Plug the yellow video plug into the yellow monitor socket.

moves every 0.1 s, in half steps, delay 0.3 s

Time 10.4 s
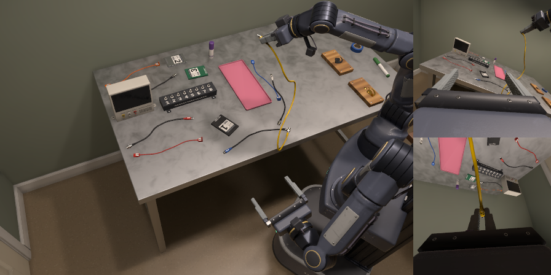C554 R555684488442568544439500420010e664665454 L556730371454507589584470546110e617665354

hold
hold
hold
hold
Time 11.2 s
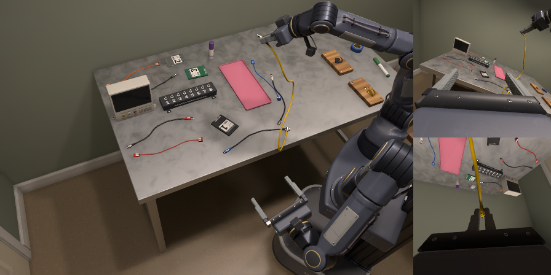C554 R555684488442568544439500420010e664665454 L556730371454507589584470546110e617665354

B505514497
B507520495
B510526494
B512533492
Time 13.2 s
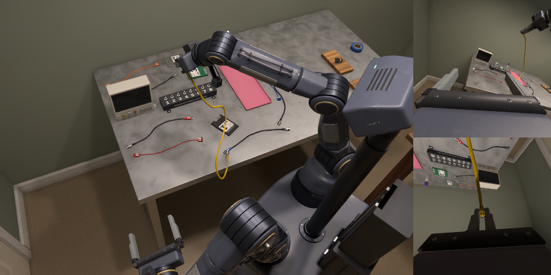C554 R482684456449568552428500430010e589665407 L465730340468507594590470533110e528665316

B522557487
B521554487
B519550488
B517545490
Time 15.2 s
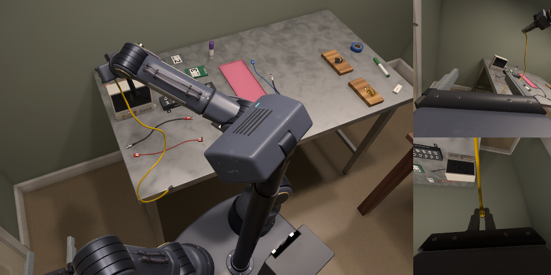C554 R434680444454568557422500438010e530665382 L404730327477507597592470524110e459665296

R553554545493508495500
R540586524492508494500
R529606513491508492500
R521610506491508492500
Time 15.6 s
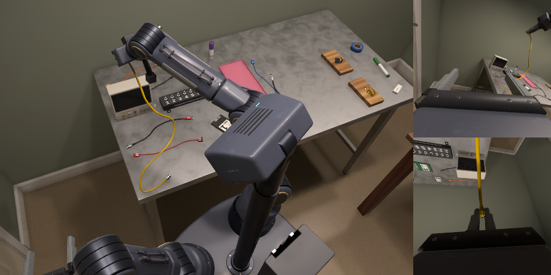C554 R445679457457570556420499440010e535663388 L404730327477507597592470524110e460665296

R511612504492508494500
R504608502492508494500
R495610504489508493500e461512496
R487608503489506493500
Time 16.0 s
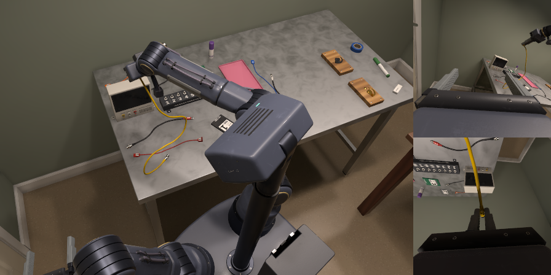C554 R450702460464576554417500444010e539662389 L404730327477507597592470524110e459665296

R481606502491506495500
R477604503491508495500
R473602504491508495500
R467602504489508496500
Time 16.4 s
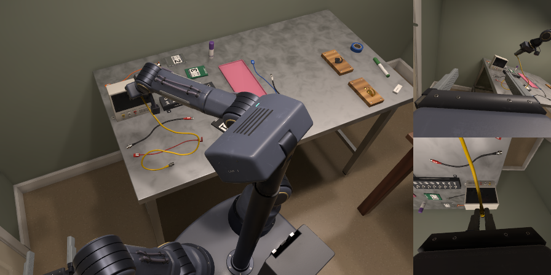C554 R448726461471581550414500449010e531665388 L404730327477507597592470524110e459665296

R465602505489508496500
R464602506491506495500
R465598511492506496500
R466594515490508498500
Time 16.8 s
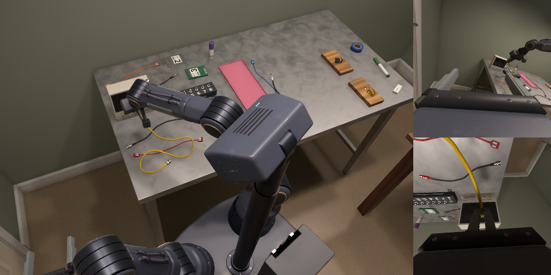C554 R441748462477586546411500455010e517672391 L404730327477507597592470524110e459665296

R467586520492506496500
R469574525493504498500
R473558527
R479544531
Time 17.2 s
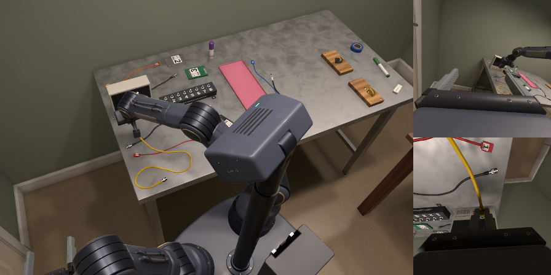C554 R434767464482589541409500459010e503684397 L404730327477507597592470524110e460665296

R483528527
R488518523
R496508514
hold
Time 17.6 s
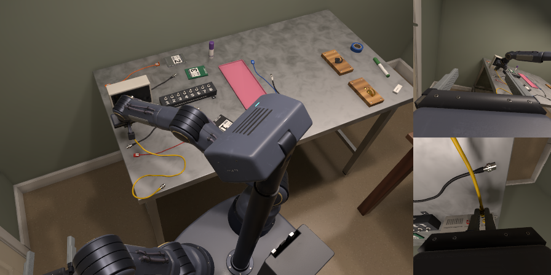C554 R428781470484591539408500461010e495696405 L404730327477507597592470524110e460665296

hold
hold
hold
hold
R501498502
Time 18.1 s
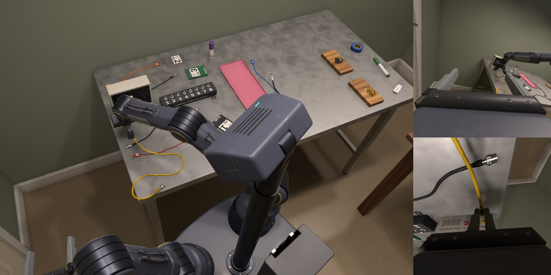C554 R426784473483591539408500460010e494700407 L404730327477507597592470524110e460665296

R501498504
R498500507
R498500507499500498500
R499498508
R498498510
R498498510
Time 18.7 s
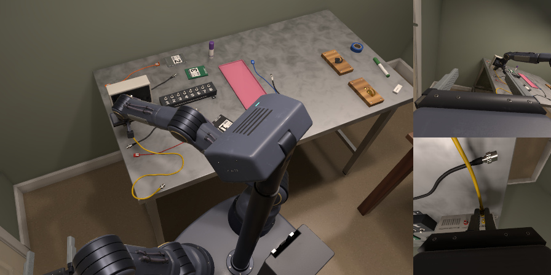C554 R425784474483591539408500460010e493700408 L404730327477507597592470524110e460665296

R499498508
R499498508
R496498508
R496498508
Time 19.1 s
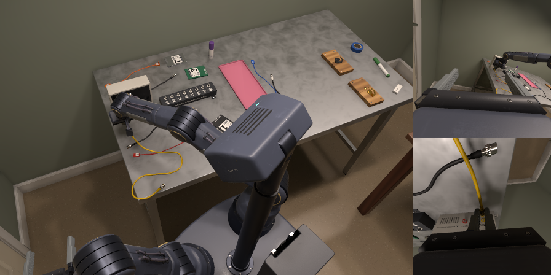C554 R425784476484591538408501460010e493702410 L404730327477507597592470524110e460665296

R498496510
R498496510
R497496513
R496496514
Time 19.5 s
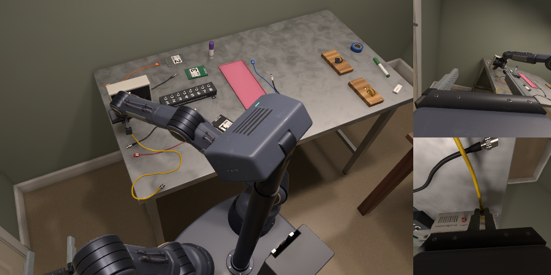C554 R424784478484591538408501460010e492704411 L404730327477507597592470524110e460665296

R496496517
R494496518
R494494521503500503500
R492494522503500503500
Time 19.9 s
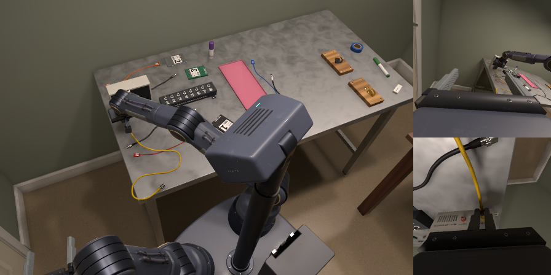C554 R423784479485592537408501460010e492706413 L404730327477507597592470524110e460665296

hold
R496494517
hold
hold
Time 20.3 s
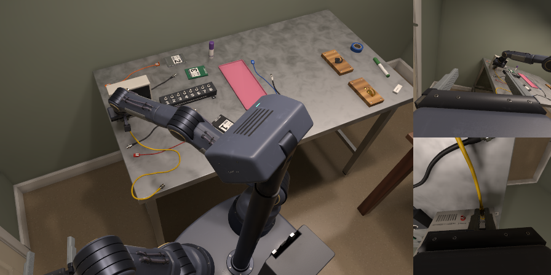C554 R423784480486592536408501461011e492708415 L404730327477507597592470524110e460665296

R501494507
R503496500
R505494496
R506494495
hold
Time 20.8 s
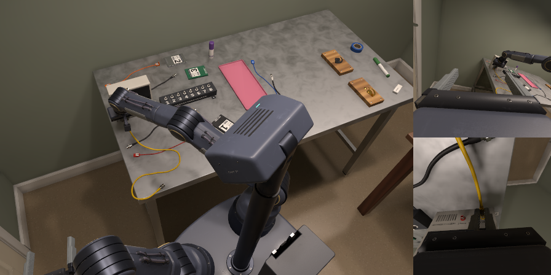C554 R423784480485592536408501460010e492708414 L404730327477507597592470524110e460665296

hold
hold
hold
R505494496500502500511
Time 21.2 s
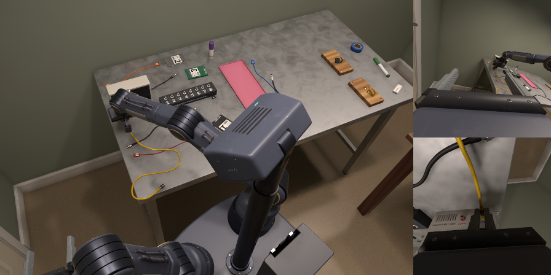C554 R423784480484591538408500460010e492706413 L403730327477507597592470524110e459665296

R503492497
R506484495
R507472489500500500512
R509462482
R514450476499500498505
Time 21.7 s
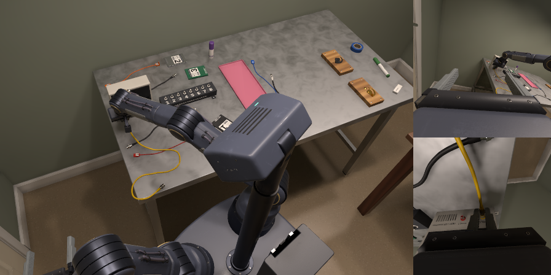C554 R423784480484591538408500461013e492706413 L404730327477507597592470524110e460665296

R520444465
R523442455500500500504
R523450452
R521460454500500500504
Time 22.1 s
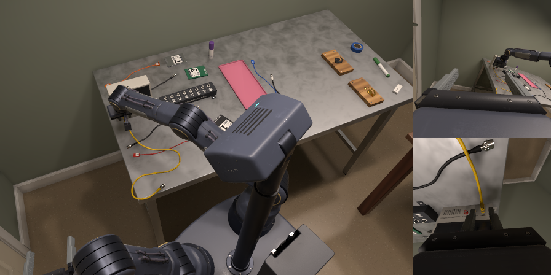C554 R425775475484591538408500461030e495700410 L404730327477507597592470524110e460665296

R519468461
R516474469
R510484484
hold
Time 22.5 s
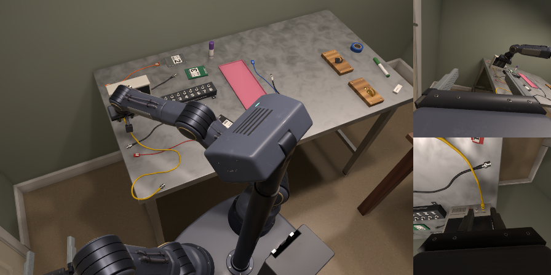C554 R429765465484591538408500460038e500689402 L404730327477507597592470524110e459665296

hold
hold
R523498502
R545496504500502500500
R572492508502504499500
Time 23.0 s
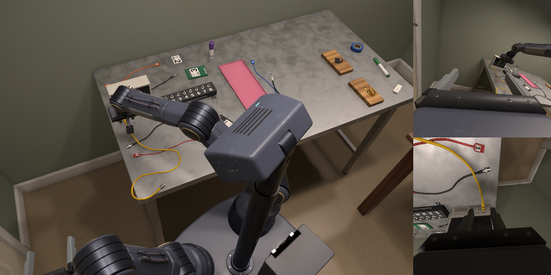C554 R430762463484591538408501461038e502685399 L404730327477507597592470524110e460665296

R587492511502508499500
R600492514502512499500
R608492515504516499500
R611492515504516499500
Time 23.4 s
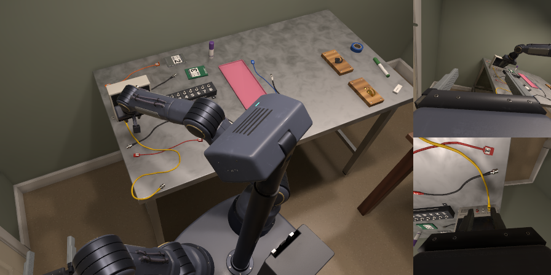C554 R439762463485591538408501462038e507680398 L404730327477507597592470524110e460665296

R614492515505518496500
R615492517505518496500
R611490515506518498500
R612490516504518499500
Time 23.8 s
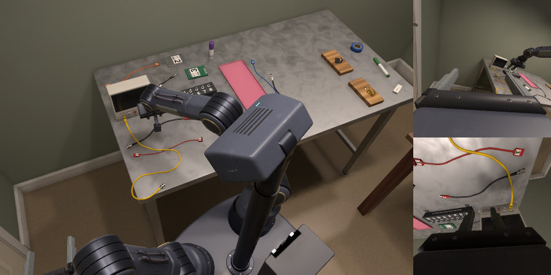C554 R460760466490590542404502471038e519672395 L404730327477507597592470524110e459665296

R612492516506518498500
R612492516506520498500e537484479
R608492515506518498500
R612494516507518499500
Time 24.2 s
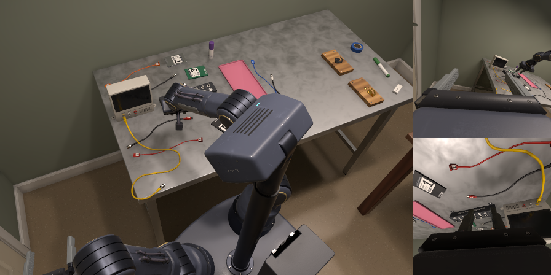C554 R484759470496589546401504484038e530666392 L404730327477507597592470524110e459665296

R612496516507518499500
R612496516507518499500
R611496518507518499500
R611498518509518498500
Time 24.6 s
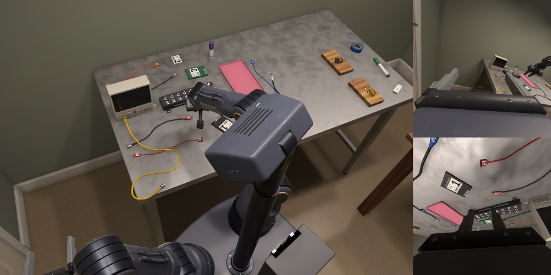C554 R508757473504587550400505498038e539662388 L404730327477507597592470524110e459665296

R613500518509518498500
R609502519507516499500
R612506519508516501500
R612510519510518500500
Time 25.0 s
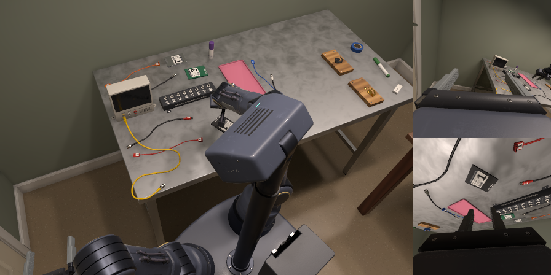C554 R532757477511584554401505511038e546660386 L404730327477507597592470524110e459665296

R609512519510518500500
R609516522510518500500
R604520523510516500500
R603528524508516501500
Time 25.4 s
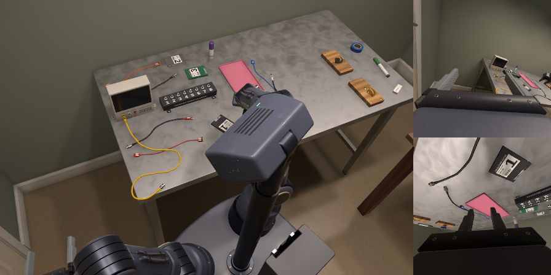C554 R555758480517581557403504523038e549660388 L404730327477507597592470524110e459665296

R596536525508514501500
R586544525507510499500
R567548522506508501500
R548546520
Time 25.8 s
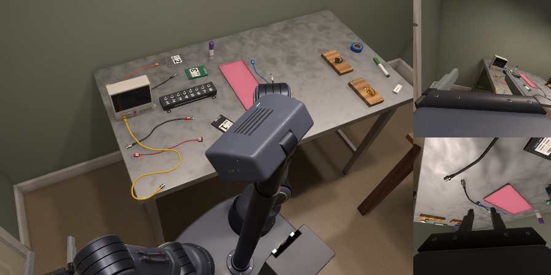C554 R577763485524577560406502535038e549662398 L404730327477507597592470524110e459665296

R531544519
R519538513
R512530508
R505516503e483516524
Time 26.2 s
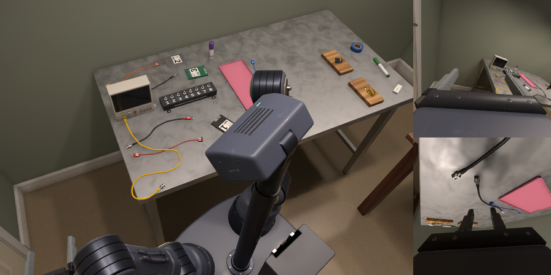C554 R592773490527574561409500541038e549667415 L404730327477507597592470524110e459665296

Re485508510
hold
hold
hold
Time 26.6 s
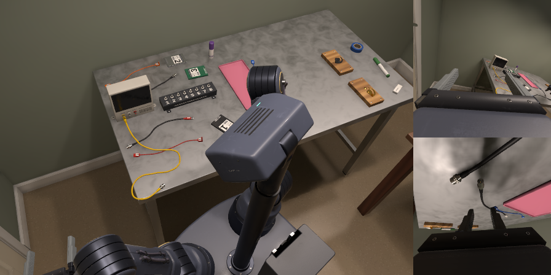C554 R595779492527574561409500541038e548672424 L404730327477507597592470524110e459665296

hold
R499500498
hold
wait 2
R505514509502500499496
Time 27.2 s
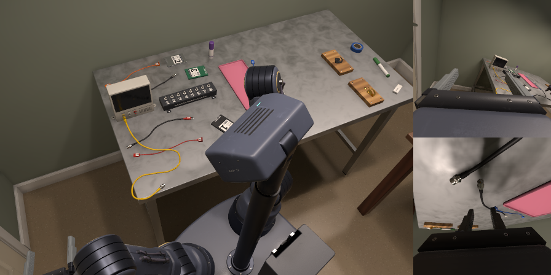C554 R595780492527574561409500541038e547672424 L404730327477507597592470524110e459665296

R510530518502500499493
R509538521
R508538516500500500490
R506530511
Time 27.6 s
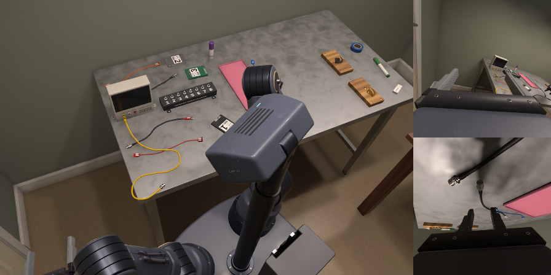C554 R595782494528574561409500541038e546674426 L404730327477507597592470524110e459665296

R505520506
R501508502
R502502499
hold
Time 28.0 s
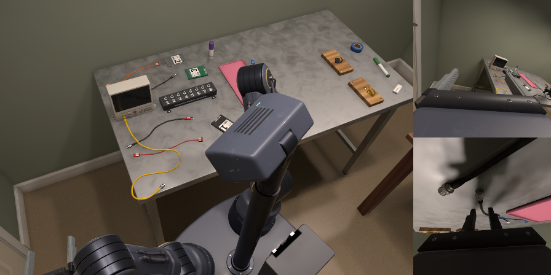C554 R596789497528574561409500541028e543681435 L404730327477507597592470524110e459665296

R502500499500500500472
hold
hold
R502498499
hold
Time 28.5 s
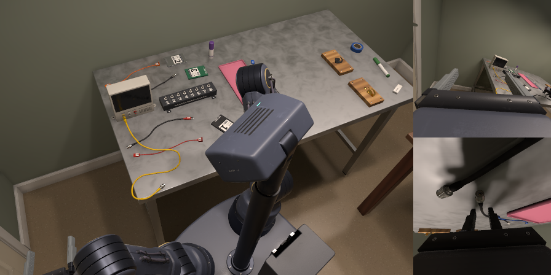C554 R597790497528574561409500541028e543682437 L404730327477507597592470524110e459665296

hold
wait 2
R502482499
R501464502500498503500
R501458507500488503500
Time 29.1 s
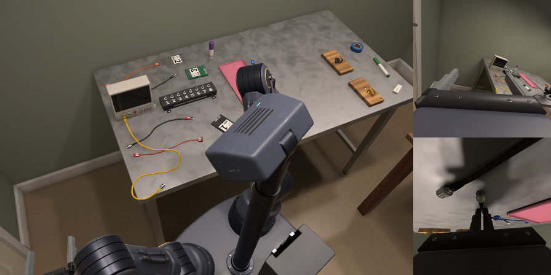C554 R597790497528574561409500541005e543682437 L404730327477507597592470524110e459665296

R500462516498478501500
R502472524500470500500
R505480532500462500500
R506490536501460502500
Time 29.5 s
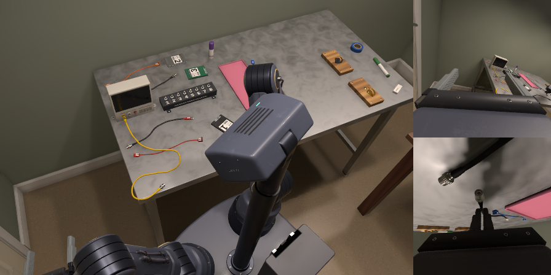C554 R597785498526574562408499540005e550676431 L404730327477507597592470524110e459665296

R506498536503462500500
R503510529500466500500
R499518521500470500500
R500528513500478500500
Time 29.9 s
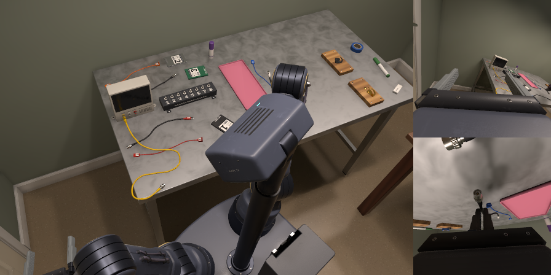C554 R597780505508574566401500513005e569673427 L404730327477507597592470524110e459665296

R502534509500484500500
R501532504
R501526502
R500514497
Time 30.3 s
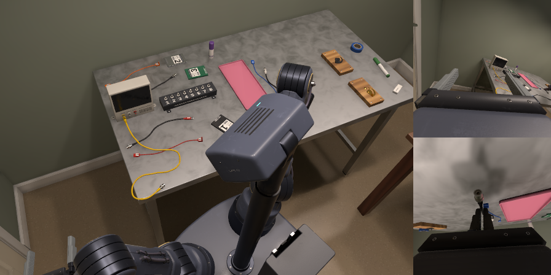C554 R598784510494574567400500492005e572678433 L404730327477507597592470524110e459665296

hold
hold
hold
hold
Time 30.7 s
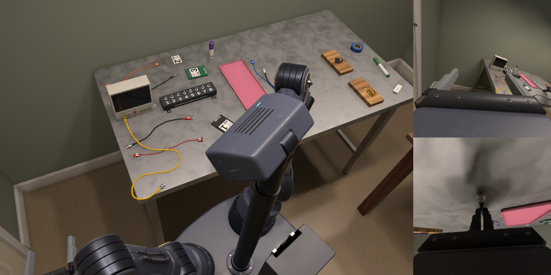C554 R598789510492574566401500488005e572682438 L404730327477507597592470524110e459665296

hold
hold
R500500500500500500520
R500498500
R500486500
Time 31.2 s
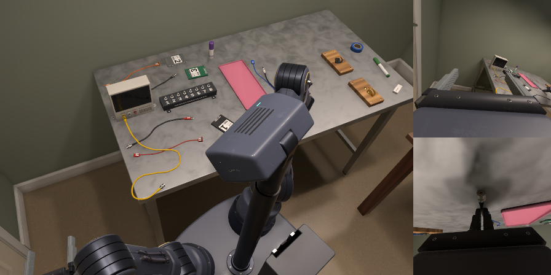C554 R598789510492574566401500488005e572682438 L404730327477507597592470524110e459665296

R500470497502500499528
R502452493
R503438487500500500515
R503430479
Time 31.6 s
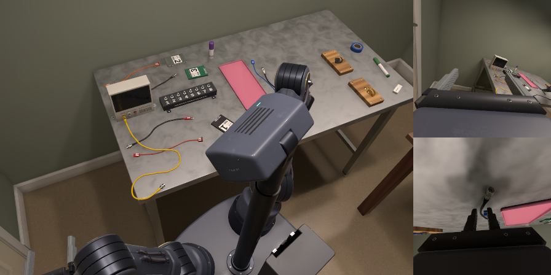C554 R598788511492574566401500488029e572681437 L404730327477507597592470524110e459665296

R504426471500500500515
R505432468
R504440471500500500515
R504452473
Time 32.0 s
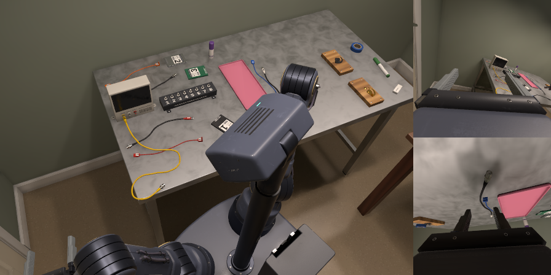C554 R598775507493574567401500489057e574673427 L404730327477507597592470524110e459665296

R503462479
R503478487
hold
hold
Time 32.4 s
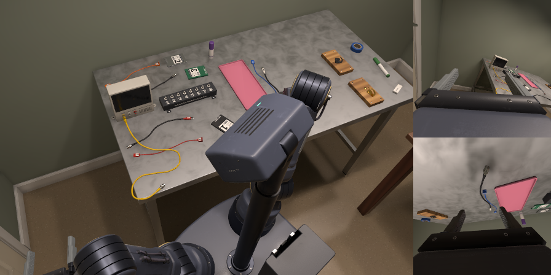C554 R599764502493574567401500489079e577666412 L404730327477507597592470524110e459665296

R500498500
R500498500
hold
hold
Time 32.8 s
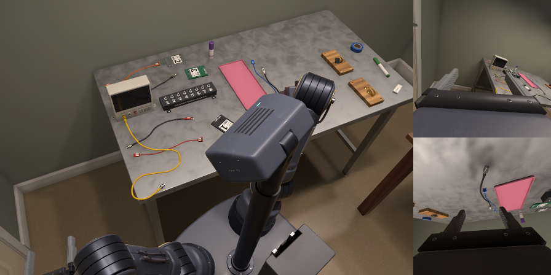C554 R599761500493574567401500489079e579665408 L404730327477507597592470524110e459665296

hold
hold
hold
hold
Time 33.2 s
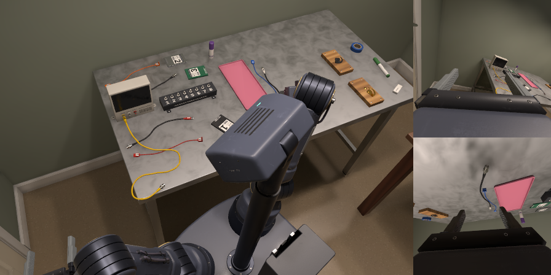C554 R599761500493574567401500489079e579665408 L404730327477507597592470524110e459665296

hold
hold
hold
hold
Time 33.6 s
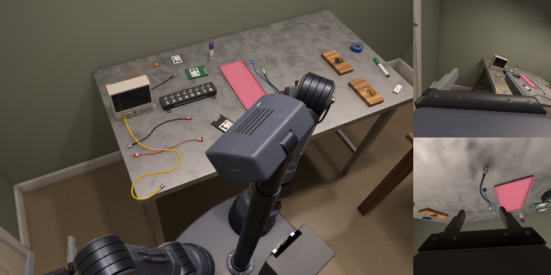C554 R599761500493574567401500488079e579665408 L404730327477507597592470524110e459665296

done
